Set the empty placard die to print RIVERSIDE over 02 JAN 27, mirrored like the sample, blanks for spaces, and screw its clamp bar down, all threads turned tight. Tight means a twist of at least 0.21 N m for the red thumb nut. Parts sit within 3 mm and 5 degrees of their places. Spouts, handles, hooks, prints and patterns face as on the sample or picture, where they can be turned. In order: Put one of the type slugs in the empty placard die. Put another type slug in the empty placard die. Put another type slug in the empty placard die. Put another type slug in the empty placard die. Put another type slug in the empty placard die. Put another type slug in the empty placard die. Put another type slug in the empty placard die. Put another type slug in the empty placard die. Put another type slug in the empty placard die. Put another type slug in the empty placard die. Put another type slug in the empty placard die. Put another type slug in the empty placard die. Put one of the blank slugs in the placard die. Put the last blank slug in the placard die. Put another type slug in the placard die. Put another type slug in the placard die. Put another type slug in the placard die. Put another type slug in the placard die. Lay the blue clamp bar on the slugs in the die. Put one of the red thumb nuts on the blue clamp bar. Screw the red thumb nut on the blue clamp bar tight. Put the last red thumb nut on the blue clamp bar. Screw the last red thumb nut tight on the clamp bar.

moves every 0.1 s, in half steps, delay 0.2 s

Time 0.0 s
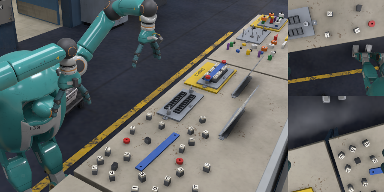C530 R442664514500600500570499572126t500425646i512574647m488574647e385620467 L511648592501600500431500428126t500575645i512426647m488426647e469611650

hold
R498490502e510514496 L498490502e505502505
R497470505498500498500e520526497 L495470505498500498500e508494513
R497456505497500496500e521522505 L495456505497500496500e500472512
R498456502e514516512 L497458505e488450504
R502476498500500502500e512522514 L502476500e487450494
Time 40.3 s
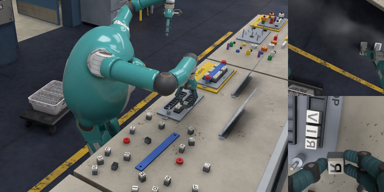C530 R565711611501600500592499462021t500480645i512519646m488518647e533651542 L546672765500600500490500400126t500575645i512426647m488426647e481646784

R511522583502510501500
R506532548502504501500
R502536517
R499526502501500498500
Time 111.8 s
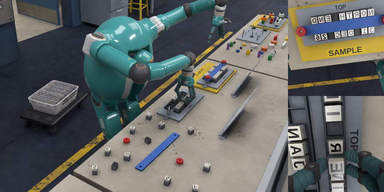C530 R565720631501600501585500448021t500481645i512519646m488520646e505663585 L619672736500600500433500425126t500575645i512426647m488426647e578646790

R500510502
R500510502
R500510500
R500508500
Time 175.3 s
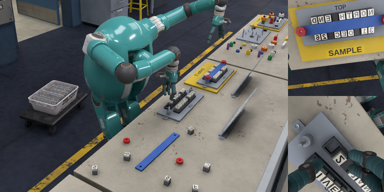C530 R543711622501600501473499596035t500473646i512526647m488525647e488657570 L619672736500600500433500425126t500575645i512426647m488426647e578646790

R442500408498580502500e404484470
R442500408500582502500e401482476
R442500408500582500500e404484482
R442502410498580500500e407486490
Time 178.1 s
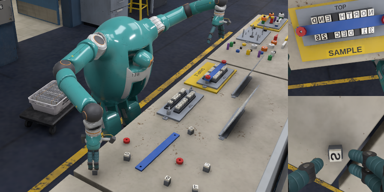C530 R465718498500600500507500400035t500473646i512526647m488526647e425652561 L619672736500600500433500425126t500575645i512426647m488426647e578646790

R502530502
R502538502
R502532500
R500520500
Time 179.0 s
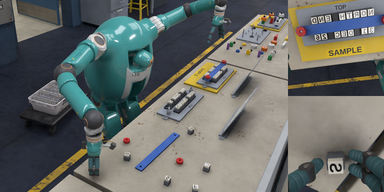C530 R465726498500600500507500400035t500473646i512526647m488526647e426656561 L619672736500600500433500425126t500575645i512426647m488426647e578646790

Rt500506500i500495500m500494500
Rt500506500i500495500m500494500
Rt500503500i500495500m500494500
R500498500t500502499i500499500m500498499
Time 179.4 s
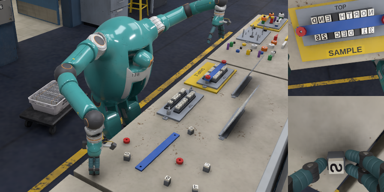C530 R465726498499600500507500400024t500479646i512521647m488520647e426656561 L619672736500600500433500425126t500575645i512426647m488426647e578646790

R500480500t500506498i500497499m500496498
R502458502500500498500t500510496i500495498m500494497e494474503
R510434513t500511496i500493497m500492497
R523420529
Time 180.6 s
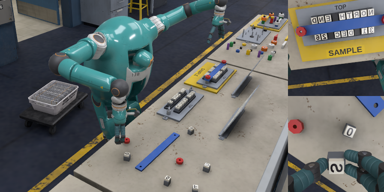C530 R488708529500600499522499402021t500481646i512519646m488519647e421645563 L619672736500600500433500425126t500575645i512426647m488426647e578645790

R576500600502476498500t500509497i500494498m500493497
R576500602502476500500t500507498i500495499m500494498
R576498600502478500500e567510488
R576500600500478500500e575508491
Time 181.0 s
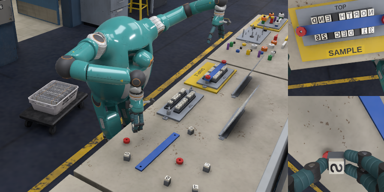C530 R505708551501600499539499408021t500481646i512519646m488519647e429647561 L619672736500600500433500425126t500575645i512426647m488426647e578646790

R578500600500476498500e582512494
R576500600502476498500e589514499
R576500600502476500500
R576500600500476500500
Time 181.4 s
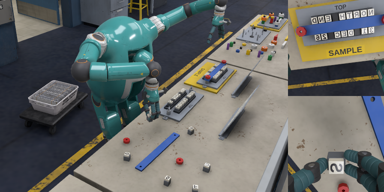C530 R521708573501600499555499416022t500481646i512519647m488519647e445649559 L619672736500600500433500425126t500575645i512426647m488426647e578646790

R576500600500476498500
R576500600502478498500
R576500600502478498500
R576500602500476500500e606500549
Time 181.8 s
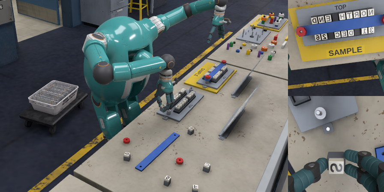C530 R538708595501600500569499428022t500481646i512519647m488519647e467653562 L619672736500600500433500425126t500575645i512426647m488426647e578646790

R576498602500476500500e604496557
R576500602502480498500e597498564
R576504600502484498500
R573506596500486498500
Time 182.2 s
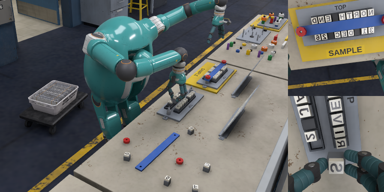C530 R554708617501600500580499440022t500481646i512519647m488519647e490653572 L619672736500600500433500425126t500575645i512426647m488426647e578646790

R563524585500490498500t500509497i500494498m500493498
R551538567t500510497i500493498m500492498
R528546538500498500500t500510496i500493497
R510544513
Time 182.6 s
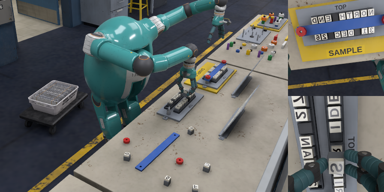C530 R569712637502600500585499448021t500481646i512519647m488519647e508655588 L619672736500600500433500425126t500575645i512426647m488426647e578646790

R500528500t500508497i500494498
R498510498502500498500t500507498i500495499m500493498
hold
R500500500
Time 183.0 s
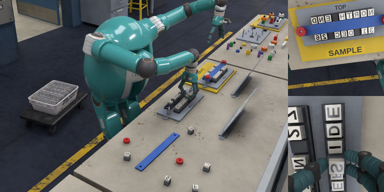C530 R571719640501600500586499448021t500481646i512519646m488519647e512660593 L619672736500600500433500425126t500575645i512426647m488426647e578646790

Rm500494498
R500504500498494502500
R500506502498490502500
R500508502
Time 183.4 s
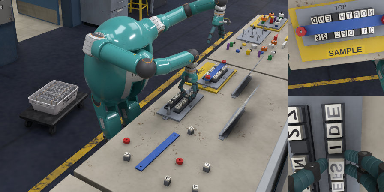C530 R571719640502600501586499449022t500481646i512519647m488519647e512660593 L619672736500600500433500425126t500575645i512426647m488426647e578646790

R500510500
R500510500
R500510500
R500510500
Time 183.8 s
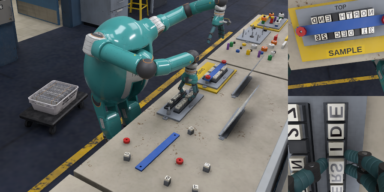C530 R571721640501600500588499452022t500481646i512519647m488519647e512661594 L619672736500600500433500425126t500575645i512426647m488426647e578646790

R500508500
R500508500
R498506500
hold
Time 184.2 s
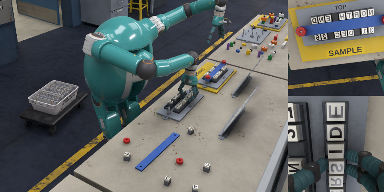C530 R571723640501600500588499452022t500481646i512520647m488519647e512662594 L619672736500600500433500425126t500575645i512426647m488426647e578646790

Rt500508497i500493498m500493498
R500500500m500492498
Rt500509496i500492497m500491497
Rt500509497
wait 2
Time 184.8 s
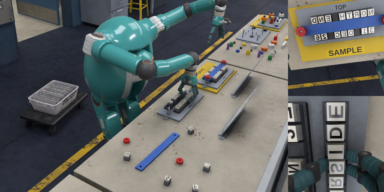C530 R571723640501600500588499452021t500481645i512519647m488519647e512662594 L619672736500600500433500425126t500575645i512426647m488426647e578646790

hold
Rm500492498
Rt500504499i500496499m500496499
R498500500500498500500t500499500i500501500m500501500
Rt500498500i500502500m500502500
Rt500497500i500503500m500503500
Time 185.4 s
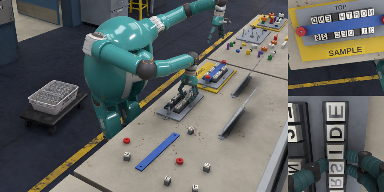C530 R571723640501600500588499452021t500481646i512519646m488519647e512662594 L619672736500600500433500425126t500575645i512426647m488426647e578646790

Rt500496500i500503500m500503500
Ri500503500m500504500
Rt500497500i500501500
hold
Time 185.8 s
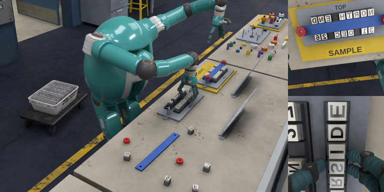C530 R571723640501600500588499453028t500477646i512523647m488522647e512662594 L619672736500600500433500425126t500575645i512426647m488426647e578646790

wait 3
Rm500499500
R500488500i500501500
R500468500
R492452485t500499500m500501500
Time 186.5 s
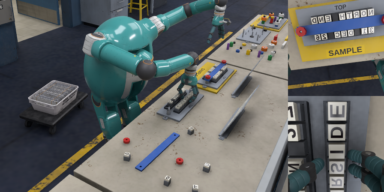C530 R571723640501600500588499453033t500475646i512524647m488525647e512662594 L619672736500600500433500425126t500575645i512426647m488426647e578646790

R476446463i500501500
R460456435
R444474411500498502500
R436490398500494502500
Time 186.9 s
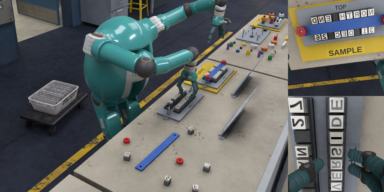C530 R569714637501600500588499453034t500474646i512525647m488525647e510657590 L619672736500600500433500425126t500575645i512426647m488426647e578646790

R434498395500492502500e414492428
R434500397500492502500
R434500397500492502500
R434500397498490500500
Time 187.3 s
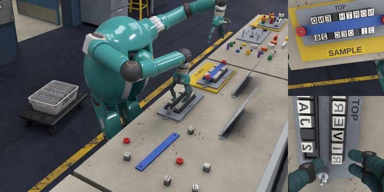C530 R556711616501600500590499456035t500474646i512525647m488525647e493656574 L619672736500600500433500425126t500575645i512426647m488426647e578646790

R434500397498490500500
R436500396500490502500
R436500396500492502500
R434502395500492502500e412486483
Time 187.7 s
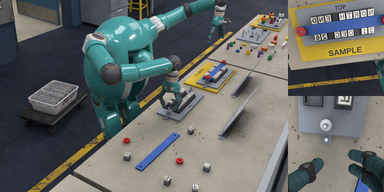C530 R541711593501600499593499462035t500474646i512525647m488525647e472655563 L619672736500600500433500425126t500575645i512426647m488426647e578646790

R434502397500490502500e418484490
R434500397498490500500e422486496
R434500397498492500500e429488499
R436500396500492502500
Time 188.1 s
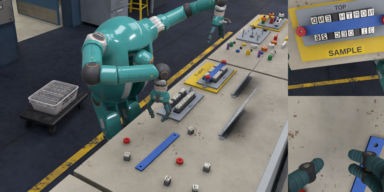C530 R527711571500600500595500469035t500474646i512525647m488525647e453652559 L619672736500600500433500425126t500575645i512426647m488426647e578646790

R436500396500490502500
R434500397500490500500
R434502397500492500500
R436508400498494500500
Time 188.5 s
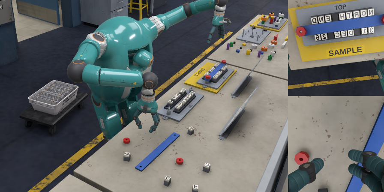C530 R513711548500600500597500475035t500474646i512525647m488525647e439650559 L619672736500600500433500425126t500575645i512426647m488426647e578645790

R442518408498494500500
R455530430
R474536459
R489530483e504504497
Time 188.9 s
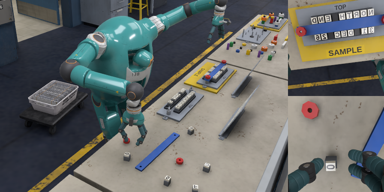C530 R499713526500600500598500480035t500474646i512525647m488525647e433651560 L619672736500600500433500425126t500575645i512426647m488426647e578645790

hold
hold
hold
R500502500
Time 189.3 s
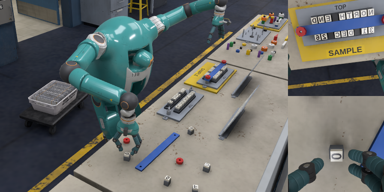C530 R496719521500600500598500481035t500474646i512525647m488525647e432652560 L619672736500600500433500425126t500575645i512426647m488426647e578646790

R500516502500504500500
R502530502500506502500
R502536502500504502500
R500534500500502500500
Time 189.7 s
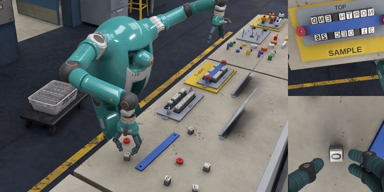C530 R496719521500600499598500479035t500474646i512525647m488525647e432653560 L619672736500600500433500425126t500575645i512426647m488426647e578646790

R500522500
hold
hold
hold
